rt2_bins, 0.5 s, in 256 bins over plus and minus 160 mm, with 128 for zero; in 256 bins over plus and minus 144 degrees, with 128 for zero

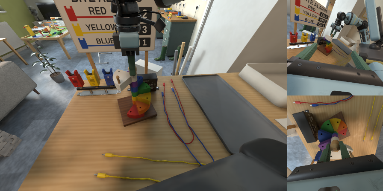R 528 -63 237, 0 0 -100, -99 15 0, 28. L 317 323 329, 46 -88 -7, -86 -46 23, 110. Base. Head -15 46. Camera 218 -21 421, 67 -18 -72, -26 -97 0

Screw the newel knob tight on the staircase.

0 128 128 129 128 128 125 150 128 128 128 128 128 128 0 128 128 128 128 128
